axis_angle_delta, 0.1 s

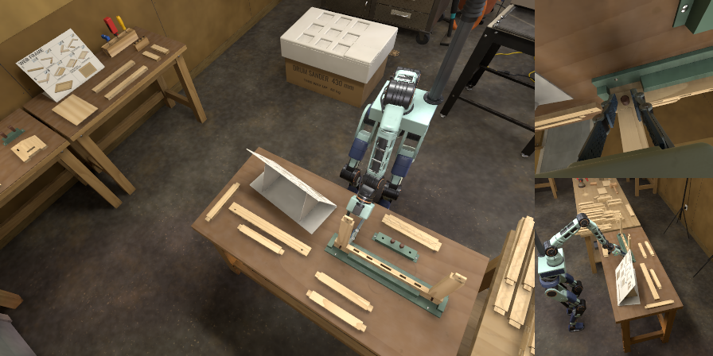R 696 55 60, 71 -4 -71, 5 100 0, 32. Base. Camera 1247 165 1353, -42 -37 -83, -53 84 -11

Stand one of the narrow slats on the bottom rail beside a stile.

position: 0.0 0.0 0.0; rotation: -0.52 -0.68 -0.51 0.2; gripper: 3.2
base: 0.0 0.0 0.0
